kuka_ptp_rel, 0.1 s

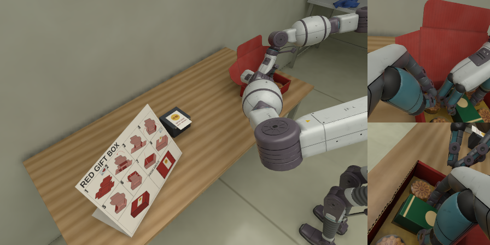R joints 90 31 -88 85 98 -60 -41, 688 1 846, -11 -12 -99, 0 99 -12, 44, tips 22 26 153, 29 91 154, 7 91 154. L joints 82 60 -86 112 44 -26 86, 686 115 915, 0 -67 -74, -100 0 0, 0, tips 21 -50 153, 30 -65 155, 6 -64 154. Torso joints 499. Base. Camera 144 1055 1697, 54 -43 -72, -65 -76 -4

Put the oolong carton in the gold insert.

R: PTP_REL {A1 -0.01, A2 -0.16, A3 0.04, A4 -0.22, A5 0.02, A6 -0.03, A7 -0.07}
R: GRIP(29.6)
